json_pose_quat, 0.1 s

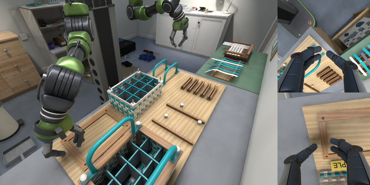R 427 -592 855, -1 1 -100, 2 100 1, 33, tips 0 -26 145, 12 25 146, -12 25 146. L 403 196 960, 0 0 -100, 75 66 0, 12, tips 0 15 145, 12 -14 147, -12 -14 146. Base. Camera 758 -616 1273, -50 59 -64, 77 63 -3
{"right": {"position": [0.427, -0.592, 0.855], "rotation": [0.003, -0.010, -1.000, -0.003], "gripper": 0.033, "thumb": [0.000, -0.026, 0.145], "index": [0.012, 0.025, 0.146], "middle": [-0.012, 0.025, 0.146]}, "left": {"position": [0.403, 0.196, 0.960], "rotation": [0.001, -0.414, -0.910, 0.000], "gripper": 0.012, "thumb": [0.000, 0.015, 0.145], "index": [0.012, -0.014, 0.147], "middle": [-0.012, -0.014, 0.146]}, "base": [0.000, 0.000, 0.000]}

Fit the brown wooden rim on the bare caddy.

{"right": {"position": [0.427, -0.592, 0.852], "rotation": [0.002, -0.010, -1.000, -0.001], "gripper": 0.034, "index": [0.012, 0.024, 0.146]}, "left": {"rotation": [0.001, -0.414, -0.910, 0.001], "middle": [-0.012, -0.014, 0.147]}}
